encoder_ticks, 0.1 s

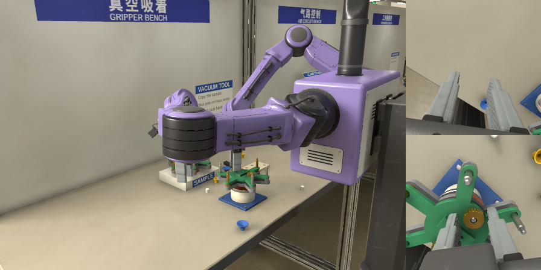R joints 129 -3 42 102 -32 -51 30, 422 9 125, 0 0 -100, 77 -64 0, 37. L joints 117 81 63 129 -53 -106 -76, 389 302 197, -1 0 -100, 39 -92 0, 37. Torso joints 833. Base. Camera -254 926 585, 64 -71 -29, -75 -67 -3
3513,2010,2523,3210,1684,1470,2395,37,3379,2964,2767,3515,1444,844,1181,37,833,0,0,2048

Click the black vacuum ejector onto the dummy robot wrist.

3554,2054,2540,3220,1722,1414,2376,37,3379,2964,2767,3516,1444,844,1183,37,834,0,0,2048
